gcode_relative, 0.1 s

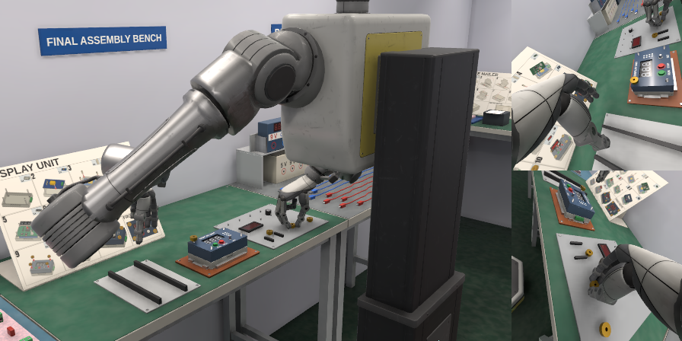R 390 -271 822, 0 -1 -100, 71 71 0, 11, tips 16 37 134, 25 64 135, 7 66 135, -11 44 66. L 506 178 909, 0 0 -100, -64 77 0, 84, tips 11 -1 133, 26 -101 135, 7 -101 135, -11 -43 71. Base. Camera -497 898 1418, 64 -72 -28, -75 -66 0

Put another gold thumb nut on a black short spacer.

T1 G91 G1 X0.1 Y0.1 Z0.5 A0.0 B0.0 C0.0 S0.0
T1 M100 (ring) 0.0 0.5 -1.0
T2 G91 G1 X0.0 Y0.0 Z0.0 A0.0 B0.0 C0.0 S84.0
